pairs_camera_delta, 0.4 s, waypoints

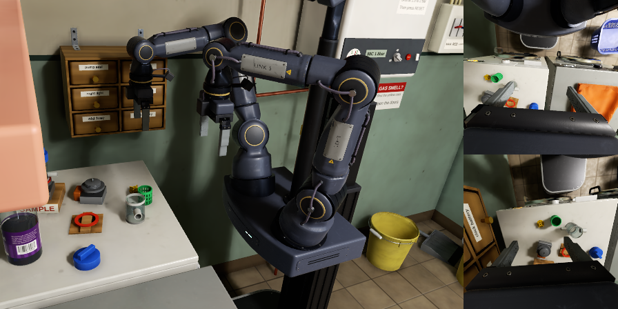R -287 -108 1285, -10 89 44, 42 44 -79, 94. L -49 -35 1044, -10 89 45, 43 44 -79, 110. Base. Camera 765, 10 -89 -44

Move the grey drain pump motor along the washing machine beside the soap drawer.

R: position x=-106 y=+105 z=-1 rotation rx=+0.0 ry=+0.9 rz=+0.5 | L: position x=+30 y=+6 z=-7 rotation rx=-0.1 ry=+0.1 rz=-0.2 | base forward=+0 left=+0 turn_left=+0.0
